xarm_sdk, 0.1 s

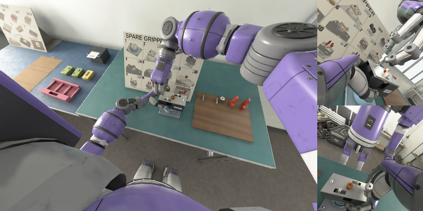R 378 75 1010, -3 -5 -100, -97 26 2, 19, tips 15 29 124, 24 62 125, 6 64 126, -10 42 60. L 379 46 920, -3 -98 -19, -100 4 -1, 50, tips 16 -14 124, 21 -79 125, 4 -79 125, -13 -79 121. Base. Head 15 61. Camera 84 16 1403, 47 13 -87, 26 -97 0
right.set_servo_cartesian([378.3, 75.0, 1009.6, 179.1, -3.2, -104.9])
right.set_gripper_position(169)
right.move_thumb(14.9, 28.9, 124.5)
right.move_index(23.7, 62.0, 124.9)
right.move_middle(5.9, 64.0, 125.6)
right.move_ring(-10.1, 42.0, 59.7)
left.set_servo_cartesian([379.0, 46.4, 920.4, -177.6, -78.8, -94.5])
left.set_gripper_position(442)
left.move_thumb(15.7, -14.0, 124.4)
left.move_index(21.0, -78.6, 125.3)
left.move_middle(3.6, -79.1, 125.3)
left.move_ring(-12.5, -78.6, 121.3)
base.move(0.0, 0.0, 0.0)
head.move(15.0, 61.0)

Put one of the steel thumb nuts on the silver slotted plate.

right.set_servo_cartesian([379.2, 76.0, 1005.7, 178.8, -8.6, -105.4])
right.set_gripper_position(35)
right.move_thumb(14.9, 32.6, 123.4)
right.move_index(23.7, 63.0, 124.9)
right.move_middle(5.8, 61.3, 124.7)
right.move_ring(-10.1, 41.0, 61.7)
left.set_servo_cartesian([379.0, 46.4, 918.6, -179.6, -78.7, -92.4])
left.set_gripper_position(314)
left.move_thumb(16.7, -50.9, 114.4)
left.move_index(20.2, -56.7, 121.0)
left.move_middle(3.8, -68.4, 123.1)
left.move_ring(-12.4, -73.9, 120.5)
base.move(0.0, -0.1, 0.0)
